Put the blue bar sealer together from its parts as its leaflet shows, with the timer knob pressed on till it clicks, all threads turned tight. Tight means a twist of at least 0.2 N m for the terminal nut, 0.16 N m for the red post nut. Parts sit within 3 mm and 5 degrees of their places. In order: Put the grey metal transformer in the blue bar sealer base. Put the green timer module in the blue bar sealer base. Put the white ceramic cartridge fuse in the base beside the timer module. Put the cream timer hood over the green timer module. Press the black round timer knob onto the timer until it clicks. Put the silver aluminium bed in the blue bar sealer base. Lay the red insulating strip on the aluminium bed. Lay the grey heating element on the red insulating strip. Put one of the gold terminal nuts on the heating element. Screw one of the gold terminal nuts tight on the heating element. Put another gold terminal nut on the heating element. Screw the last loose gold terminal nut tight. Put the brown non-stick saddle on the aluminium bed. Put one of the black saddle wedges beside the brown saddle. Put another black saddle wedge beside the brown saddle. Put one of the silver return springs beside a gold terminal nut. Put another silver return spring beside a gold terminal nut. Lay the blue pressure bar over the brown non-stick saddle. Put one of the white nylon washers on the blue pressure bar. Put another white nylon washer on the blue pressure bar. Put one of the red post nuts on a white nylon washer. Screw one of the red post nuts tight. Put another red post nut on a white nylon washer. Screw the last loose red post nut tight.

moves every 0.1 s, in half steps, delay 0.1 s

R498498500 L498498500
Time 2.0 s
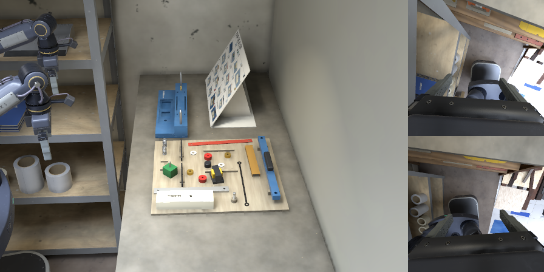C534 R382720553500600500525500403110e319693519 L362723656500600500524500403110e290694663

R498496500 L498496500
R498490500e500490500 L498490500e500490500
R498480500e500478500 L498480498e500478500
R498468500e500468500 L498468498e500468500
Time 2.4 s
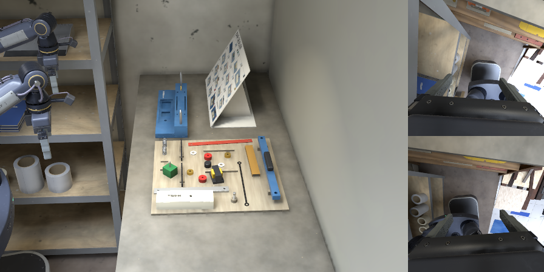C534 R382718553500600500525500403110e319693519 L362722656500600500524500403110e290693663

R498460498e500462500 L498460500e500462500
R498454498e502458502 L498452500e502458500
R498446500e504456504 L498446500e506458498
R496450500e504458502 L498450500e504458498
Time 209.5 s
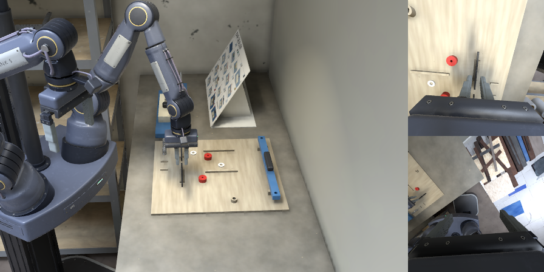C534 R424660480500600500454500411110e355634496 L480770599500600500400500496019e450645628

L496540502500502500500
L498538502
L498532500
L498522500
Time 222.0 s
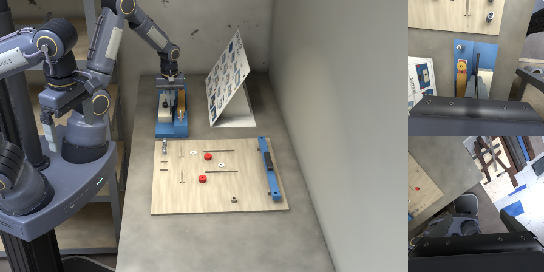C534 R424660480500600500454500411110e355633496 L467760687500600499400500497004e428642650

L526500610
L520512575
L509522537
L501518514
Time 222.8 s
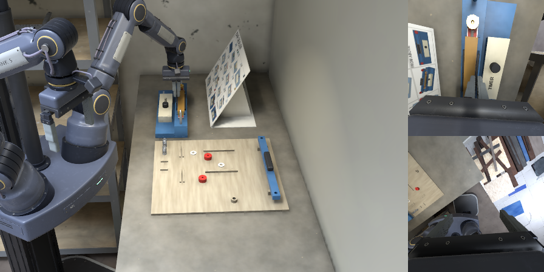C534 R424660480500600500454500411110e355633496 L471764709500600500400500497004e435653662

hold
hold
L496498496
hold
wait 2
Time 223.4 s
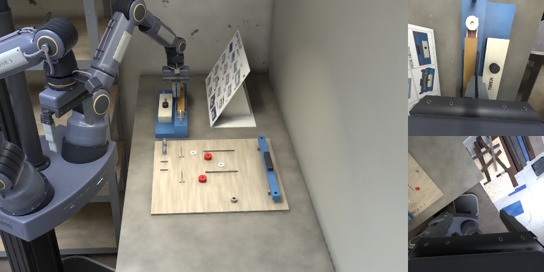C534 R424660480500600500454500411110e355633496 L471764708500600500400500497004e435653662

L498500500
L496504502504500500500
L496506502506500500500
L498508500
L498510498504500500500
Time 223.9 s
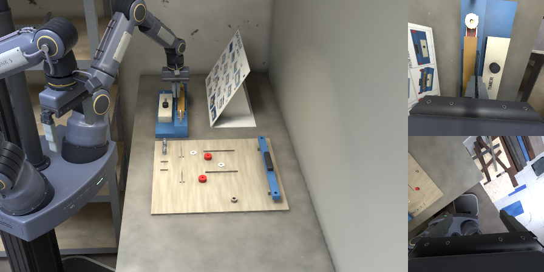C534 R424660480500600500454500411110e355633496 L471765709500600502400500497004e436653662

L500510498
L500510498
L500510500
L498508498
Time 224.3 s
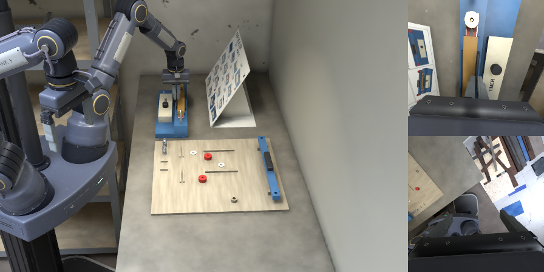C534 R424660480500600500454500411110e355633496 L471767708500600504400500497004e437654662

L498502496
L498500496498500500500
L498500498496500500500
L498502500494500498500
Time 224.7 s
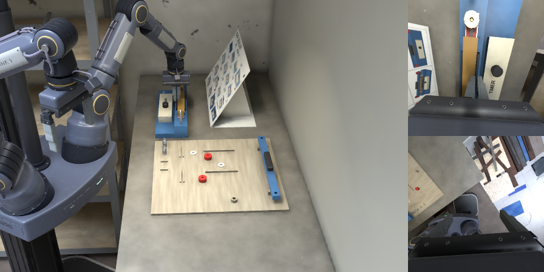C534 R424660480500600500454500411110e355633496 L471768708500600504400500497004e437654663

hold
L498500500496500500500
hold
hold
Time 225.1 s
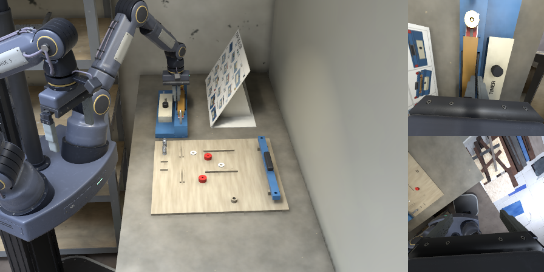C534 R424660480500600500454500411110e355633496 L471769708500600501400500497004e437655664

L498500498500500498510
L498498498500500498506
hold
L498496500
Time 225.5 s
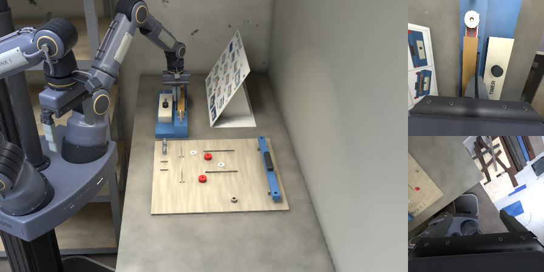C534 R424660480500600500454500411110e355633496 L471769708501600500400501497011e437655664

hold
hold
hold
hold
L496474494
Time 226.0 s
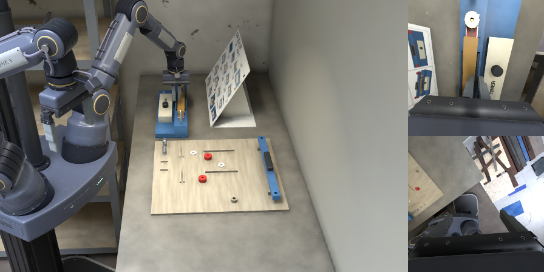C534 R424660480500600500454500411110e355633496 L471769708500600500400500497010e437655664

L495452480500496500500
L488454445500478500500
L481474409500456500500
L480492393500438500500
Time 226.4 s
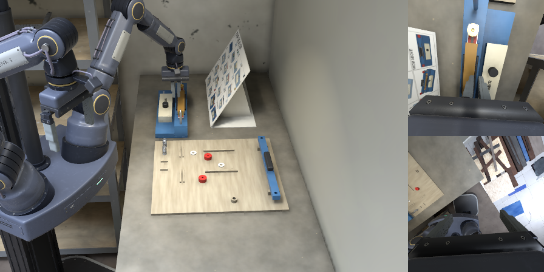C534 R424660481500600500454500411110e355633496 L470762703500600500400500491010e434649659

L480504389498430500519
L478510391498428500500
L478510389498426500500
L478508389500424502500
